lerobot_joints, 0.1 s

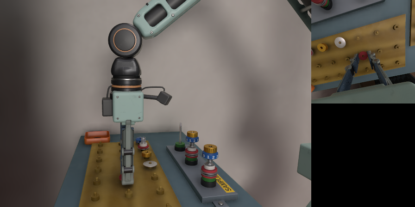R joints 18 33 7 97 -5 51 -10, 532 -118 889, 0 0 -100, 0 100 0, 32. Torso joints 303. Base. Camera 568 377 1125, -19 -97 -17, -98 20 1
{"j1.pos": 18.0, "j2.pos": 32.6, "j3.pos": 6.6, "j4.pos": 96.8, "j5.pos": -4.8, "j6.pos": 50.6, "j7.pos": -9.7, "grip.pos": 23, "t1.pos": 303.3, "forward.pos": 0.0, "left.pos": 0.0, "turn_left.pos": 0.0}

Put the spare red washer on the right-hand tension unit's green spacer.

{"j1.pos": 19.1, "j2.pos": 30.7, "j3.pos": 7.8, "j4.pos": 95.9, "j5.pos": -5.1, "j6.pos": 53.4, "j7.pos": -14.1, "grip.pos": 20, "t1.pos": 303.3, "forward.pos": -0.1, "left.pos": 0.0, "turn_left.pos": 0.0}
